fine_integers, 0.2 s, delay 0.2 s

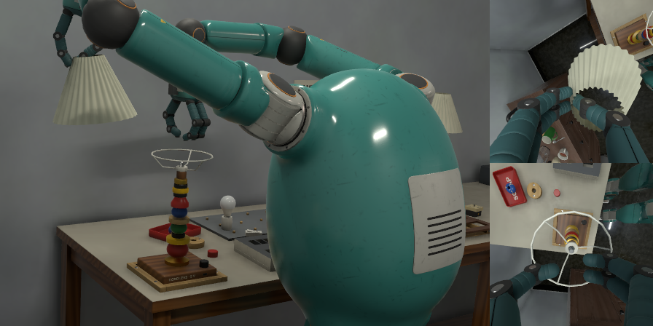R 368 149 326, 1 1 -100, -100 0 -1, 29, tips 0 -24 130, 12 22 131, -12 23 131. L 391 424 501, 13 17 -98, -61 -76 -21, 0, tips 0 8 145, 12 -6 147, -12 -6 147. Base. Camera -885 1181 601, 70 -69 -19, -69 -72 7
36827,14920,32640,-22117,22193,-6,2926,0,-2382,12967,1151,2239,13092,-1152,2268,13101,39063,42356,50123,-27679,9721,-952,0,0,844,14511,1151,-610,14679,-1152,-612,14712,0,0,0

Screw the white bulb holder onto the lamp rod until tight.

36855,14952,32772,-22120,22197,-15,2936,0,-2402,12974,1152,2251,13083,-1151,2279,13093,39051,42374,50221,-27680,9719,-973,0,0,50,14115,1151,64,14360,-1151,-63,14508,-5,-4,0
